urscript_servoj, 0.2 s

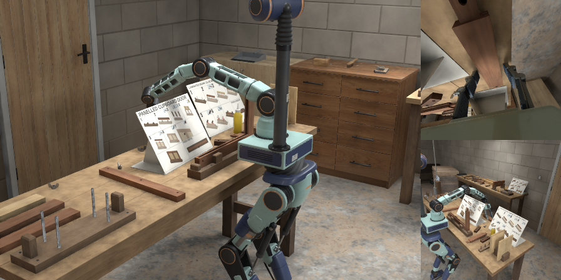R joints -2 66 5 57 -40 65 -66, 684 -95 31, 1 -51 -86, 100 1 0, 68. Torso joints 350. Base. Camera -1034 2003 905, 54 -78 -32, -82 -57 0
servoj([-0.0274, 1.1592, 0.0958, 1.0015, -0.6996, 1.1265, -1.1543])
rq_move(129)
set_torso([0.350])
set_base([0.000, 0.000, 0.0000])

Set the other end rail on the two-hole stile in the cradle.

servoj([-0.0271, 1.1667, 0.0941, 0.9959, -0.6987, 1.1253, -1.1491])
